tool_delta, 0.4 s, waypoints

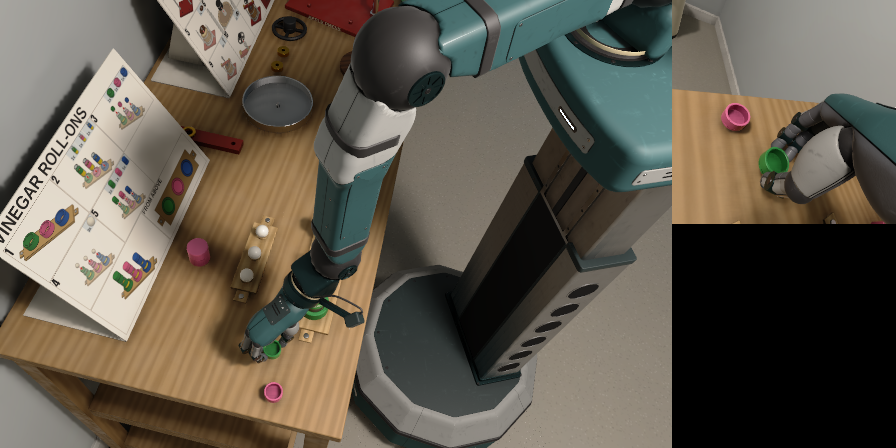R -33 949 361, 0 100 0, -88 0 -48, 23, tips 15 28 124, 23 67 125, 6 65 125. Base. Camera 987, 7 84 54, 100 -8 0

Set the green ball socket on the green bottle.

R484468417500500503485t502518494i499490498m500492497 B500500500
